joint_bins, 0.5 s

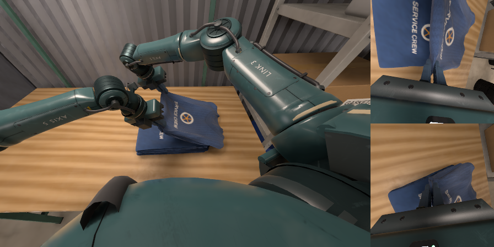R joints 101 7 -118 56 -91 91 -109, 607 -167 972, 11 -49 -87, -45 -80 39, 7. L joints 83 19 -86 105 -101 64 -118, 414 -88 972, 12 -48 -87, -45 -81 39, 7. Torso joints 396. Base. Head -26 49. Camera 100 -34 1322, 60 -29 -75, -43 -90 0

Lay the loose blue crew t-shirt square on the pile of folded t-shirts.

109 108 129 97 125 114 124 13 119 143 118 130 116 122 120 14 128 128 128 128 128 128
